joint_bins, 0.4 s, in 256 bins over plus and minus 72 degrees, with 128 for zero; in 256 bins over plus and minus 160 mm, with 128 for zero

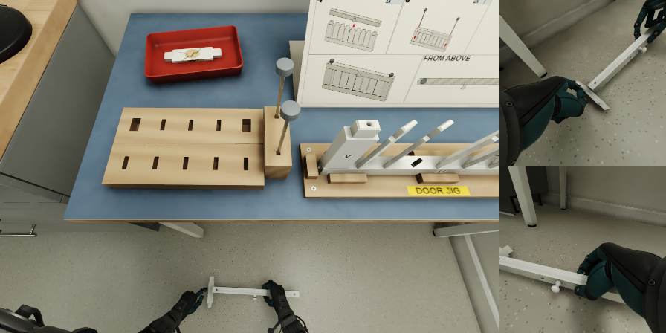R joints -12 -1 -14 19 -30 36 39, 102 -89 49, -8 43 -90, 97 22 2, 18, tips 14 29 125, 24 62 125, 6 62 126, -10 44 56. L joints -27 6 -20 30 3 31 17, -22 188 42, -11 -23 -97, -99 7 10, 0, tips 33 -78 94, 28 -110 121, 5 -40 64, -10 -38 59. Torso joints 18. Base. Head 16 67. Camera 216 15 1158, 38 10 -92, 27 -96 0

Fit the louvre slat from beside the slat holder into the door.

128 128 128 128 128 128 128 7 128 128 128 128 128 128 128 128 128 128 128 128 127 128 129 130 128 127 127 0 128 128 128 128 128 128 128 128 128 128 128 128 128 128 128 128 128 128
